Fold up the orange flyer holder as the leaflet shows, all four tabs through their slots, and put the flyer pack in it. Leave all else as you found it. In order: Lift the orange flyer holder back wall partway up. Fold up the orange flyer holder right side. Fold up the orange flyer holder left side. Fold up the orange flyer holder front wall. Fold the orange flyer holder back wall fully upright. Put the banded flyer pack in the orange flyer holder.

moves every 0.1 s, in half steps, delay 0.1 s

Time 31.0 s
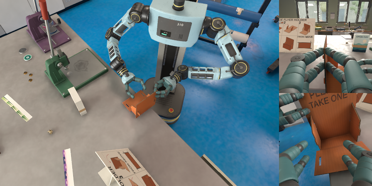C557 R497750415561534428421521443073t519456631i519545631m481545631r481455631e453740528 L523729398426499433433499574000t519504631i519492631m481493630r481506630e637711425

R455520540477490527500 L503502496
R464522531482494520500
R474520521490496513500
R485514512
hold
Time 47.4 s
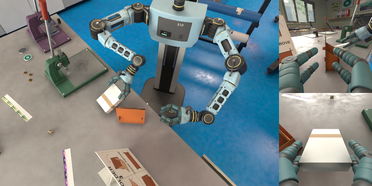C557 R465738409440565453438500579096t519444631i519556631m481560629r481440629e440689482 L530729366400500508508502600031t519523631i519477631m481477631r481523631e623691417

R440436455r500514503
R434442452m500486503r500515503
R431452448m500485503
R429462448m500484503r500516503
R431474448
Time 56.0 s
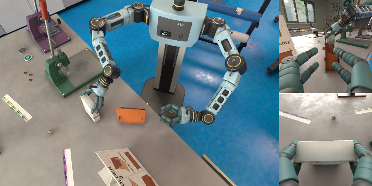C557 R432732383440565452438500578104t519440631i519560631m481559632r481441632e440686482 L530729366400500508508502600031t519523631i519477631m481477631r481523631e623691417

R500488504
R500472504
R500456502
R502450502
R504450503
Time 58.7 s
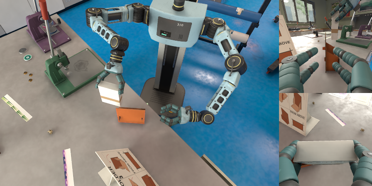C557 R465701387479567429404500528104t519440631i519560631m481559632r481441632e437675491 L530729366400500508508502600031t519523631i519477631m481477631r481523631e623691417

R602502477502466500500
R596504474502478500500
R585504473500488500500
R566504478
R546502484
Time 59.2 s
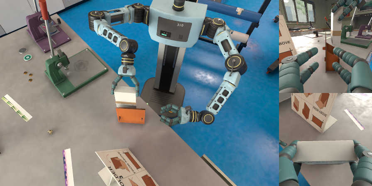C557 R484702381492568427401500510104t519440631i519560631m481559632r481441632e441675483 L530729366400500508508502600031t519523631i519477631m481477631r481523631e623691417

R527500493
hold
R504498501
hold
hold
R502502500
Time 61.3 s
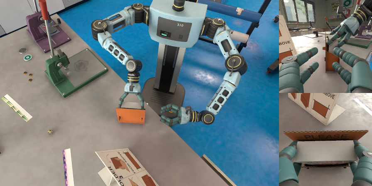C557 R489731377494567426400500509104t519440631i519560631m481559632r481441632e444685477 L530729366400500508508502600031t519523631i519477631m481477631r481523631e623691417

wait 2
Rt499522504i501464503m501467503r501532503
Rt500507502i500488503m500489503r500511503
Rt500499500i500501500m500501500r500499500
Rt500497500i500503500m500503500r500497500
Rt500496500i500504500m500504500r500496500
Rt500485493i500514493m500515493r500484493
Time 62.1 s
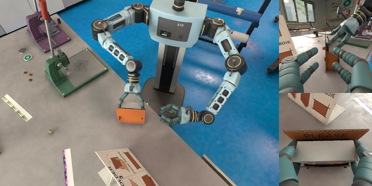C557 R489731377494568427400500509112t519436631i519565631m481562631r481438631e444686477 L530729366400500508508502600031t519523631i519477631m481477631r481523631e623691417

Rt500484491i500515492m500517491r500483491
R500500502t500488493i500512493m500513493r500488493
Rt500497498i500504497m500505497r500496497
Rt500502501i500499500
Rm500499501r500501501
R501496506i500499501
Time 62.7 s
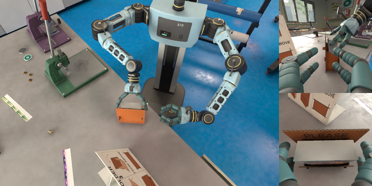C557 R489731377493568427400500509112t519423624i519577624m481577624r481424624e444686477 L530729366400500508508502600031t519523631i519477631m481477631r481523631e623691417

R501492510
R503480522
R502470534
R500454548
R497440559
R496428567
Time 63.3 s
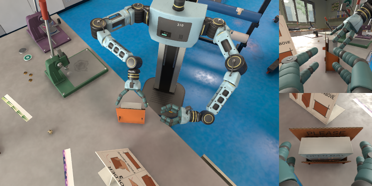C557 R489727381493567426400500509112t519423624i519577625m481577625r481424625e442684479 L530729366400500508508502600031t519523631i519477631m481477631r481523631e623691417

R495424569
R493434559
R496450545
R498470529
hold
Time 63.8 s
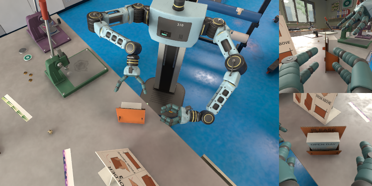C557 R488714393494567426400500509112t519423624i519577625m481577625r481424625e437680488 L530729366400500508508502600031t519523631i519477631m481477631r481523631e623691417

hold
hold
hold
hold
hold
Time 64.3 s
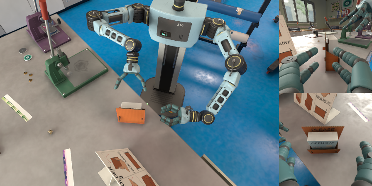C557 R488713395494567426400500509112t519423624i519577625m481577625r481424625e437679489 L530729366400500508508502600031t519523631i519477631m481477631r481523631e623691417

hold
hold
R500498502
hold
hold
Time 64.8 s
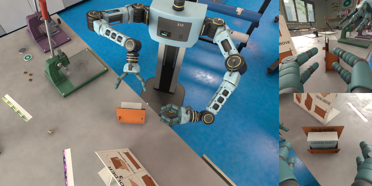C557 R488713395493568427400500509112t519423624i519577625m481577625r481424625e437679489 L530729366400500508508502600031t519523631i519477631m481477631r481523631e623691417

done
